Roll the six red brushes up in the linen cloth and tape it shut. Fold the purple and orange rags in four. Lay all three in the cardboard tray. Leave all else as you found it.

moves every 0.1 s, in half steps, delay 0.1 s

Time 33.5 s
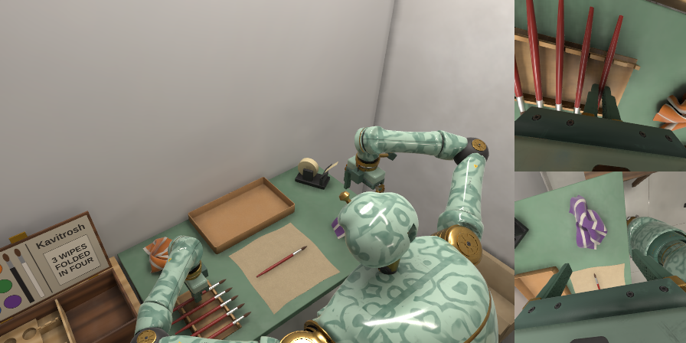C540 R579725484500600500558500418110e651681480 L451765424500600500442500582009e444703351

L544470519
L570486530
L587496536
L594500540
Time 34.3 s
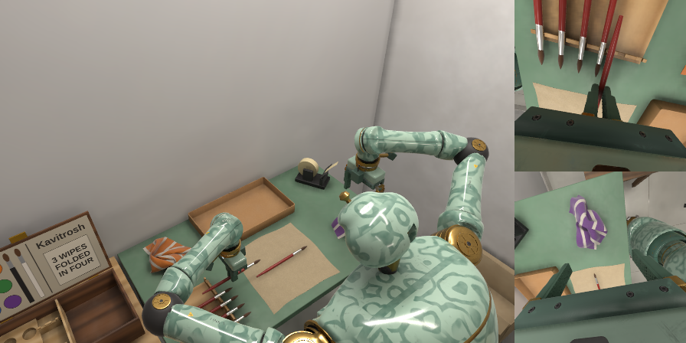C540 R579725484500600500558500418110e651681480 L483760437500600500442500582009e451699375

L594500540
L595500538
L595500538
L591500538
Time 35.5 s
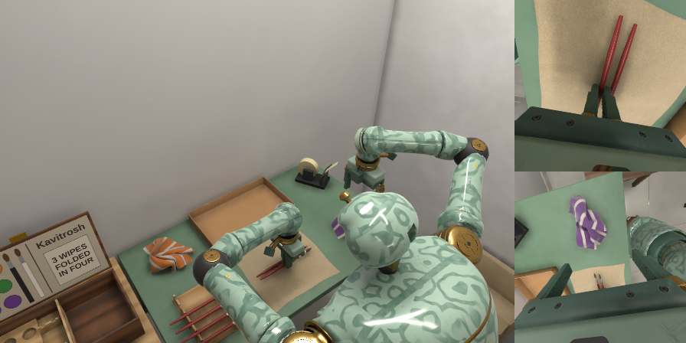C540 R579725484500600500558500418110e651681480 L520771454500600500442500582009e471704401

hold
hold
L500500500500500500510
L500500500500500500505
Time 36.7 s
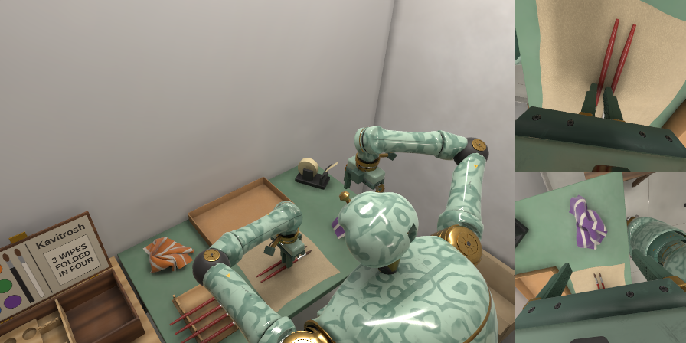C540 R579725484500600500558500418110e651681480 L520766454500600500442500582014e471701401

L481462488
L458472473
L438484463500500500503
L424492456
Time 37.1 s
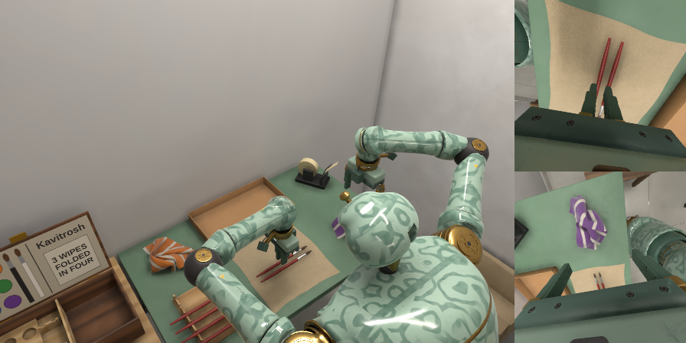C540 R579725484500600500558500418110e651681480 L512760449500600501442500582017e464697394

L419498451
L416500449
L416500449
L417498452
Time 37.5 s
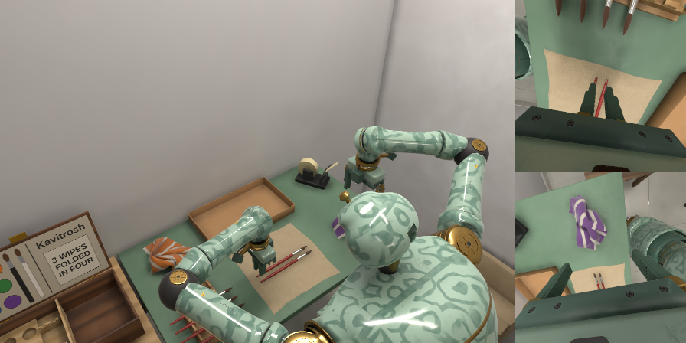C540 R579725484500600500558500418110e651681480 L494760438500600501442500582017e453697378

L417498452499500502503
L418500450
L416500449
L418498450
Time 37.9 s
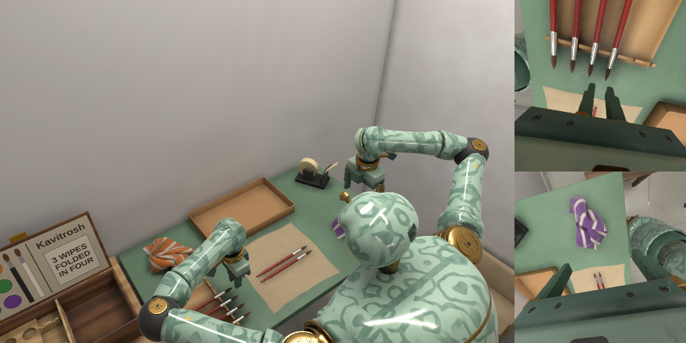C540 R579725484500600500558500418110e651681480 L476760428500600500442500582020e446699361

L418498450
L417500452
L433506460500500500503
L459518474
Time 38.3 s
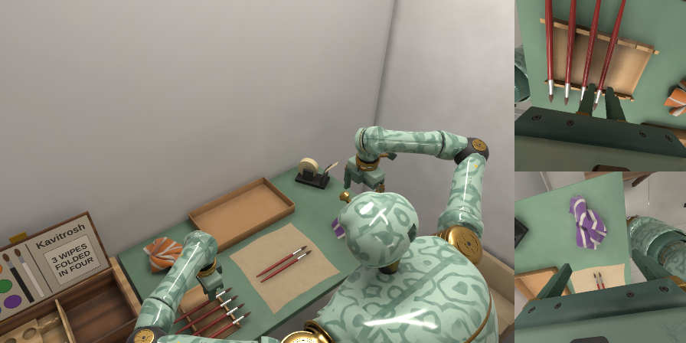C540 R579725483500600500558500418110e651681480 L459760417500600500442500582023e443701346

L481520488
L493512496
hold
hold
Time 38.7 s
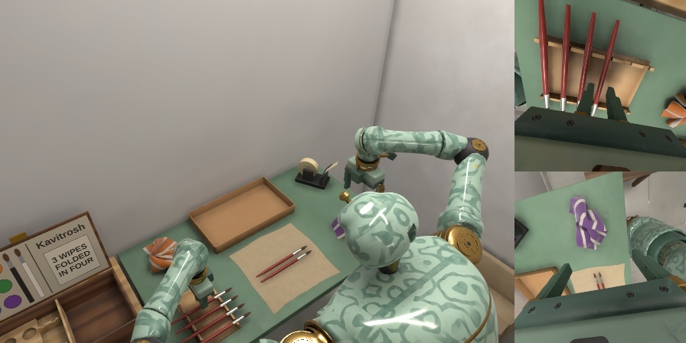C540 R579725484500600500558500418110e651681480 L456763416500600500442500582023e443702344

hold
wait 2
L501508498
L501520498
L500526500
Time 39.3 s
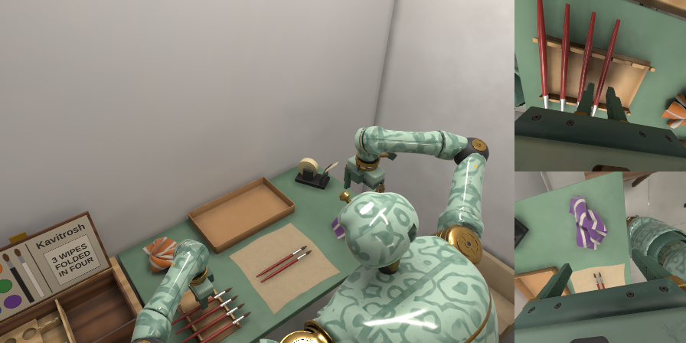C540 R579725484500600500558500418110e651681480 L457765416500600500442500582023e443703344

L500522500
L501512498
hold
hold
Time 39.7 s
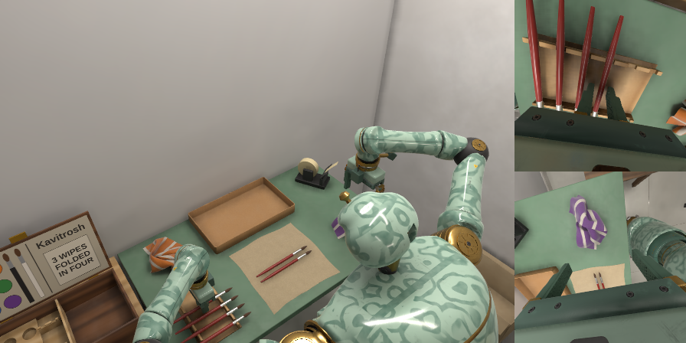C540 R579725484500600500558500418110e651681480 L456768416500600500442500582023e443705344

L500498500500500500485
hold
hold
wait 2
L501500498500498500497
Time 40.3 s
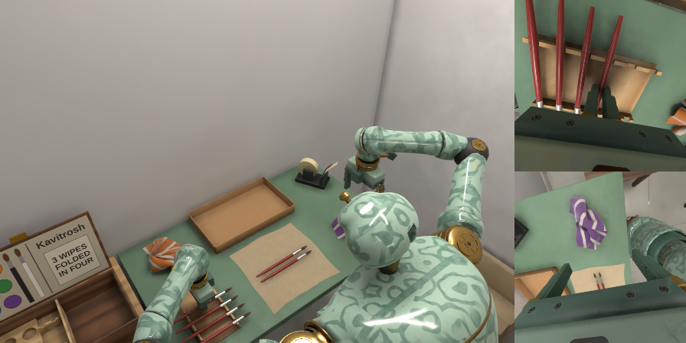C540 R579725484500600500558500418110e651681480 L456768416500600500442500582009e443705345

L501500498500498500505
L501500498500500500500
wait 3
L503476499
L506454501
L524454510
L545468521
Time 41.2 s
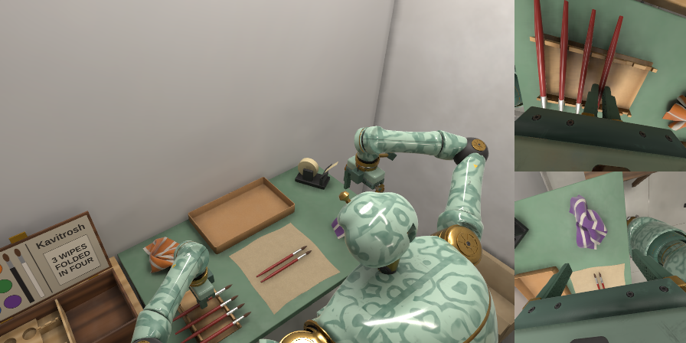C540 R579725483500600500558500418110e651681480 L457762416500600501442500581009e443702346

L567484532
L583496539
L590500543
L592500544
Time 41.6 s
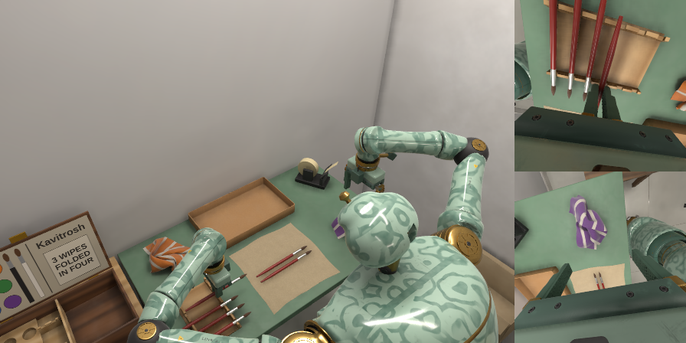C540 R579725484500600500558500418110e651681480 L473760424500600500442500581009e445699359

L592500544
L592500544
L590500543
L590500543
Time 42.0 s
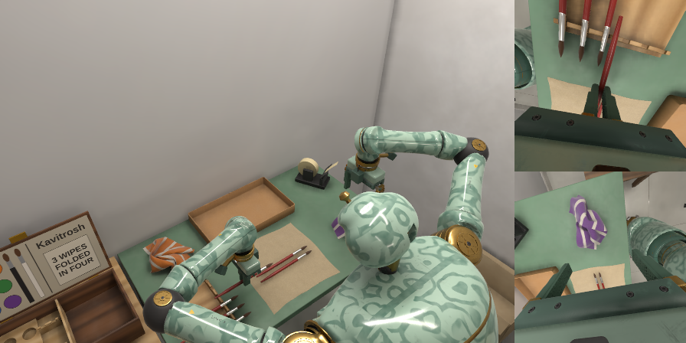C540 R579725484500600500558500418110e651681480 L493760434500600500442500582009e452698377

L592500544
L592500544
L588502544
L582504541
